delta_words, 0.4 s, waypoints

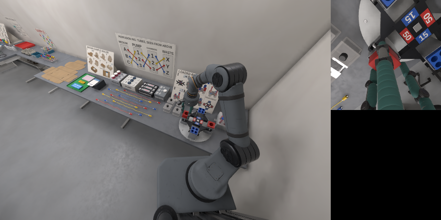R 170 694 503, 0 100 -1, 90 -1 -43, 59. Base. Camera 1632, 0 79 61, 100 0 0

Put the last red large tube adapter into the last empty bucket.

R down 17 near 1 tipaway 0 close 8
